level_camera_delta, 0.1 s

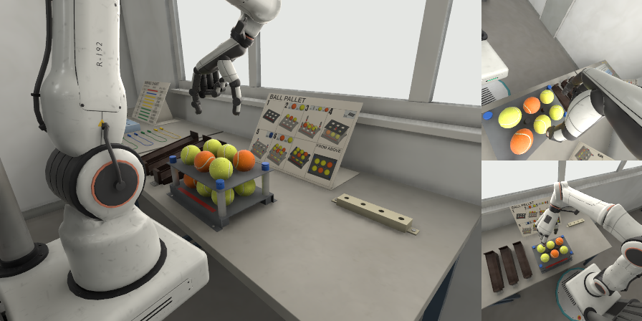R -78 151 807, 0 100 0, -94 0 34, 68, tips 22 5 177, 22 126 178, 9 62 105, -14 57 94, -30 56 85. Base. Camera 436, -2 37 93, 100 4 0

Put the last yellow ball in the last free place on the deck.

done
